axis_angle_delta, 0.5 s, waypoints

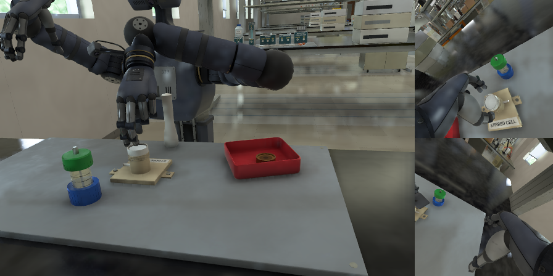R 518 -71 261, 0 0 -100, 100 0 0, 96, tips 15 -12 123, 21 106 124, 4 106 125, -13 107 122, -28 104 102. L 559 200 95, 1 0 -100, -93 -38 -1, 56, tips 15 -12 125, 24 -82 126, 6 -82 126, -10 -40 66, -21 -39 59. Camera 1058 588 301, -86 -38 -35, -39 92 -6

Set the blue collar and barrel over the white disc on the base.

right position: 0.0 0.0 0.0
left position: 4.8 -0.1 -0.9; rotation: -0.89 -0.41 0.21 15.8; gripper: 7.2; thumb: 0.0 0.8 0.0; index: 0.0 -0.8 0.0; middle: 0.0 -0.8 0.0; ring: 0.0 0.0 0.0; little: 0.0 0.0 0.0
